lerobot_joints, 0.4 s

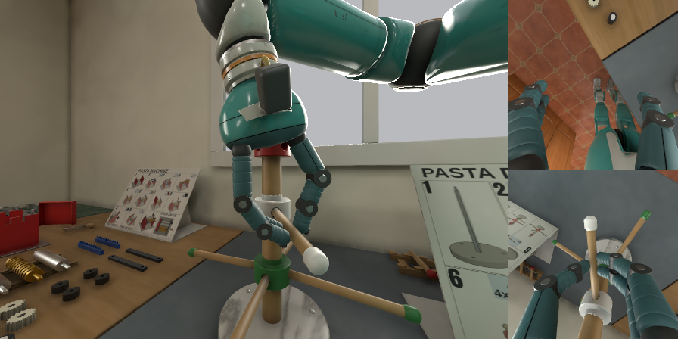R joints 103 60 -74 122 -70 102 -161, 324 -171 199, -8 -25 -97, 41 88 -26, 8, tips 0 -12 145, 12 12 146, -12 12 146. L joints 94 65 -68 109 -78 93 -24, 418 179 190, -1 -1 -100, 0 -100 1, 126, tips 0 75 145, 12 -74 147, -12 -74 147. Torso joints 487. Base. Head -31 0. Camera 185 -45 257, 86 -51 0, -51 -86 0
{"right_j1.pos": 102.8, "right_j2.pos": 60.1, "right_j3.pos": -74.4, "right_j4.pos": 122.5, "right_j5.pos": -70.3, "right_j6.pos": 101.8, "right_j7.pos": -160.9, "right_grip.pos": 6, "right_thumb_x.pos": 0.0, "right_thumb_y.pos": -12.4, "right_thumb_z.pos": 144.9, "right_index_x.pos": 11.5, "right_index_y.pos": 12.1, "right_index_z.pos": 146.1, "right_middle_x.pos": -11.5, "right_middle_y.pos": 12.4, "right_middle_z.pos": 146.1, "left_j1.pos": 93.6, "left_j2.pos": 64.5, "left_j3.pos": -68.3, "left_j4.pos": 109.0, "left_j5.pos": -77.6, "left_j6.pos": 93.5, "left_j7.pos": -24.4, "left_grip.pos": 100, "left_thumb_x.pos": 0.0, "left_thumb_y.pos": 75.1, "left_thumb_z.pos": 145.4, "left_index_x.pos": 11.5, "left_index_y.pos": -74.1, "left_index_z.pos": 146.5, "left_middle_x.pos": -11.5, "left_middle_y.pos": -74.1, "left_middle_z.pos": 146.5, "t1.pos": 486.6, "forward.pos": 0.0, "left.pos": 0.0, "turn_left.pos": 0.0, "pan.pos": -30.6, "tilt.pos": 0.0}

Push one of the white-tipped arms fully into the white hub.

{"right_j1.pos": 102.9, "right_j2.pos": 60.1, "right_j3.pos": -74.5, "right_j4.pos": 122.5, "right_j5.pos": -70.5, "right_j6.pos": 101.9, "right_j7.pos": -160.7, "right_grip.pos": 6, "right_thumb_x.pos": 0.0, "right_thumb_y.pos": -14.0, "right_thumb_z.pos": 144.9, "right_index_x.pos": 11.5, "right_index_y.pos": 12.6, "right_index_z.pos": 146.1, "right_middle_x.pos": -11.5, "right_middle_y.pos": 12.9, "right_middle_z.pos": 146.1, "left_j1.pos": 93.6, "left_j2.pos": 64.5, "left_j3.pos": -68.3, "left_j4.pos": 108.9, "left_j5.pos": -77.6, "left_j6.pos": 93.5, "left_j7.pos": -24.4, "left_grip.pos": 100, "left_thumb_x.pos": 0.0, "left_thumb_y.pos": 75.1, "left_thumb_z.pos": 145.4, "left_index_x.pos": 11.5, "left_index_y.pos": -74.1, "left_index_z.pos": 146.5, "left_middle_x.pos": -11.5, "left_middle_y.pos": -74.1, "left_middle_z.pos": 146.5, "t1.pos": 486.5, "forward.pos": 0.1, "left.pos": -0.1, "turn_left.pos": 0.0, "pan.pos": -30.6, "tilt.pos": 0.0}
